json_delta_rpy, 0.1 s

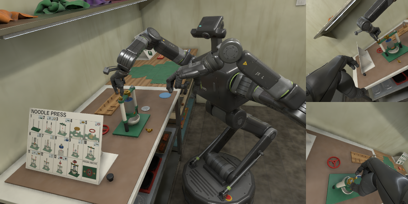R 571 -154 269, -1 0 -100, 23 -97 0, 14, tips 15 27 124, 15 68 125, 6 44 74, -10 40 66, -21 39 60. L 441 236 384, 22 -20 -96, -71 64 -30, 66, tips 15 -6 124, 24 -87 125, 7 -88 125, -10 -41 66, -21 -39 60. Base. Camera 830 823 736, -36 -80 -48, -88 46 -10

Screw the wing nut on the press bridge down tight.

{"right": {"position": {"x": -0.5, "y": 0.2, "z": 0.8}, "rotation": {"roll": 0.3, "pitch": -0.2, "yaw": 1.5}, "grip": 0.10, "thumb": {"thumb_x": 0.0, "thumb_y": -0.9, "thumb_z": 1.0}, "index": {"index_x": 0.0, "index_y": -0.4, "index_z": 1.0}, "middle": {"middle_x": -1.0, "middle_y": 0.0, "middle_z": 2.8}, "ring": {"ring_x": 0.0, "ring_y": 0.0, "ring_z": 1.9}, "little": {"little_x": 0.2, "little_y": 0.0, "little_z": 1.9}}}
